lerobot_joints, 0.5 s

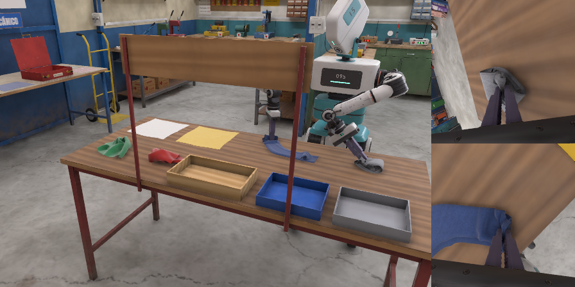R joints 72 73 -84 129 78 -81 111, 347 -288 815, 5 3 -100, -81 -58 -6, 6. L joints 98 8 -122 90 90 -103 77, 438 199 841, 0 70 -71, -1 -71 -70, 8. Torso joints 314. Base. Camera 2022 311 1523, -80 -46 -39, -50 87 0
{"right_j1.pos": 72.2, "right_j2.pos": 73.4, "right_j3.pos": -84.5, "right_j4.pos": 129.2, "right_j5.pos": 77.6, "right_j6.pos": -81.3, "right_j7.pos": 110.9, "right_grip.pos": 5, "left_j1.pos": 98.3, "left_j2.pos": 8.1, "left_j3.pos": -121.7, "left_j4.pos": 89.7, "left_j5.pos": 89.9, "left_j6.pos": -103.5, "left_j7.pos": 77.5, "left_grip.pos": 6, "t1.pos": 313.9, "forward.pos": 0.0, "left.pos": 0.0, "turn_left.pos": 0.0}

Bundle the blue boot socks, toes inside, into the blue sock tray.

{"right_j1.pos": 72.0, "right_j2.pos": 73.3, "right_j3.pos": -84.7, "right_j4.pos": 129.0, "right_j5.pos": 77.4, "right_j6.pos": -81.0, "right_j7.pos": 110.8, "right_grip.pos": 5, "left_j1.pos": 98.7, "left_j2.pos": 8.5, "left_j3.pos": -121.7, "left_j4.pos": 90.5, "left_j5.pos": 89.7, "left_j6.pos": -103.6, "left_j7.pos": 77.8, "left_grip.pos": 18, "t1.pos": 313.6, "forward.pos": 0.1, "left.pos": 0.0, "turn_left.pos": 0.0}
